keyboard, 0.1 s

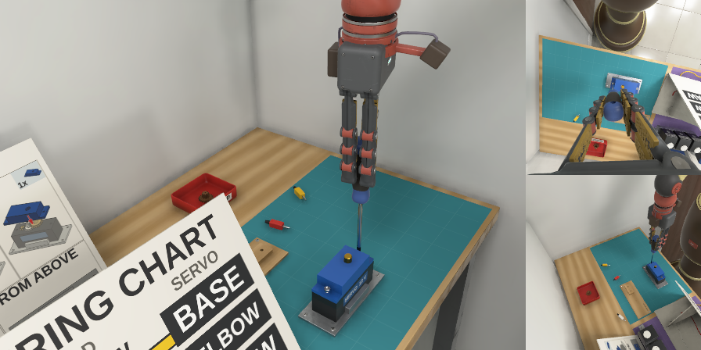R 117 393 618, 1 100 -1, -41 0 -91, 31. Camera 613, -3 55 84, 100 5 0

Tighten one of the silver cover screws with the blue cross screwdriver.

> d1 q13 x9
